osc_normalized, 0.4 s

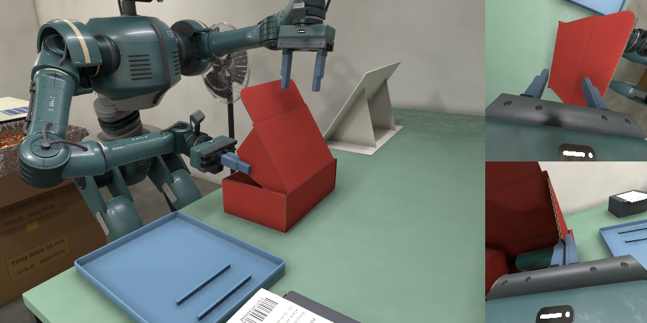R 512 -108 123, 99 -1 -15, -1 -100 -2, 2. L 565 22 284, 0 -21 -98, -100 -1 0, 64. Base. Camera 934 -671 401, -57 74 -35, 80 60 -3

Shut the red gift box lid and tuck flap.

[0.000, 0.000, 0.000, 0.000, 0.000, 0.000, 1.00, -0.007, -0.018, -0.005, -0.002, 0.006, -0.015, -0.16, 0.000, 0.000, 0.000]
